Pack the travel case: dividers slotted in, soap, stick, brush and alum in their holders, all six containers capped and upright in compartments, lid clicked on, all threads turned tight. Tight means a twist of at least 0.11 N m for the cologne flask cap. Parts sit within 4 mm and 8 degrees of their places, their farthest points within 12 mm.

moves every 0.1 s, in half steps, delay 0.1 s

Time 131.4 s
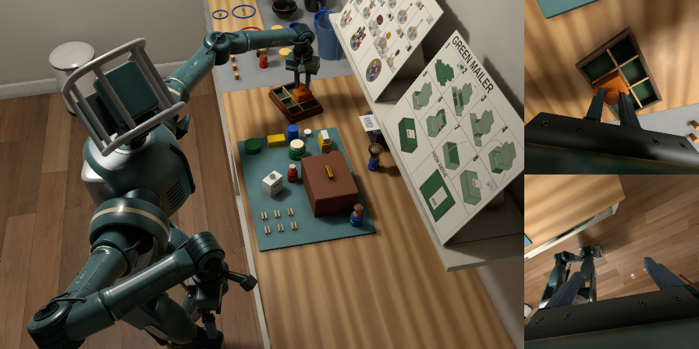C546 R462782418499600500494500400110e395738385 L523827668499600500405499533025e455763639

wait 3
L500504500500542500500
L500504500500582500500
L500504500500602500500
L500504500500604500500
L500504500500606500500
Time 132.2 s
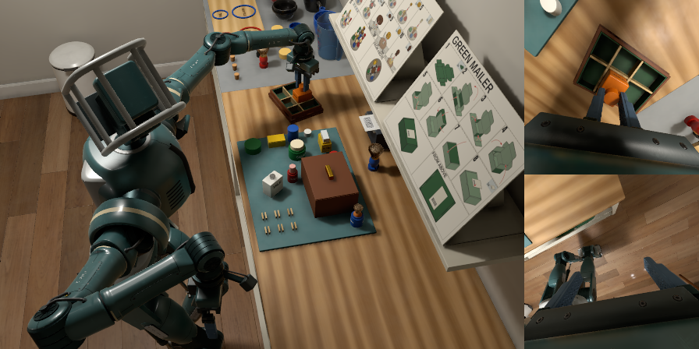C546 R462782418499600500494500400110e395738385 L523827668499600500430499571025e455763639

L502504499500606500500
L502504499500604500500
L502504499500604500500e502498499
L502504499500606500500
L501504497498606501500
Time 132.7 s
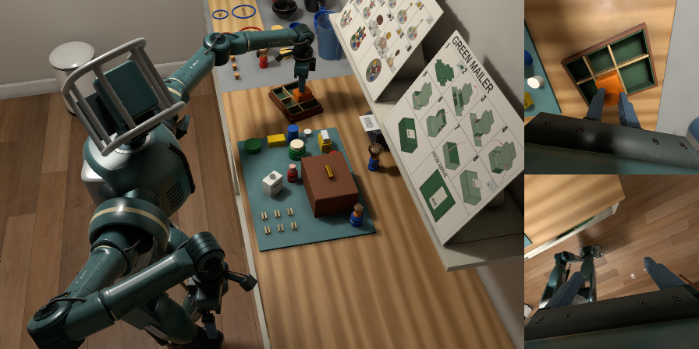C546 R462782418499600500494500400110e395738385 L523827668499600501525499597025e455764639

L501504497498604501500
L499504498498604501500
L499504498500606500500
L499504498500606500500
L499504498499604503500
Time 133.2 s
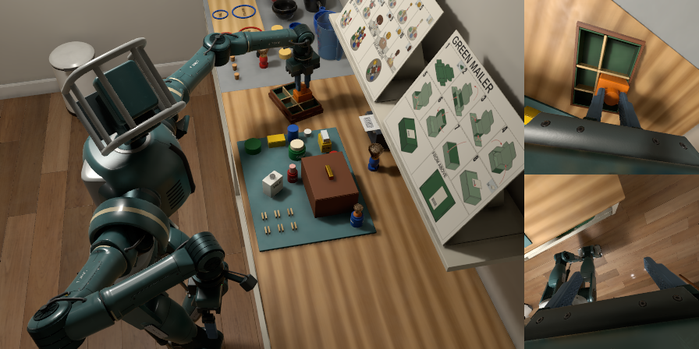C546 R462782418499600500494500400110e395738385 L524827668500600501593500537025e455764639

L497504499499604503500
Re500502500 L497504499499606503500e502496499
L497504499498606501500
L499504498499604503500
L497504499501598502500
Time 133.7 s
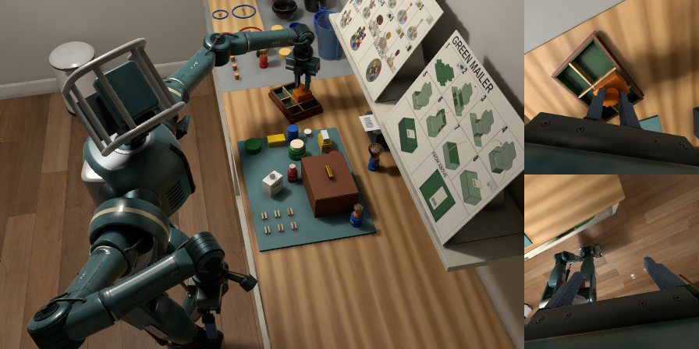C546 R462782418499600500494500400110e395738385 L524827668500600500585500447025e455764639

L497504499501564502500
hold
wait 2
L500500500500500500500
hold
hold
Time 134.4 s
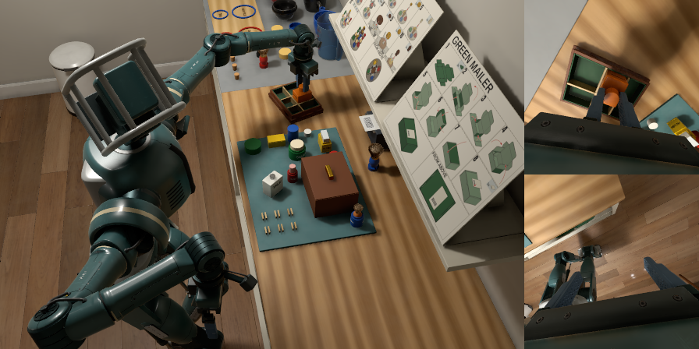C546 R462782418499600500494500400110e396738385 L524827668500600501560501420025e455764639

hold
L500500500500500500510
L500500500500500500509
hold
hold
L500502500500484500500
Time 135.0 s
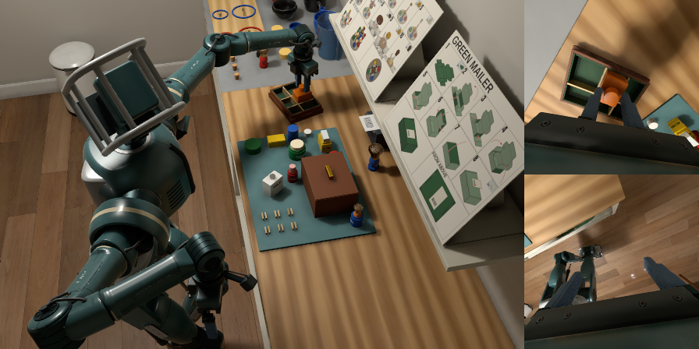C546 R462782418499600500494500400110e395738385 L524827668500600501560501420034e455764639

L500502500500442500500
L500504500500406500500
L497502499500390500500
L497502499500388500500
L500500500500388500500
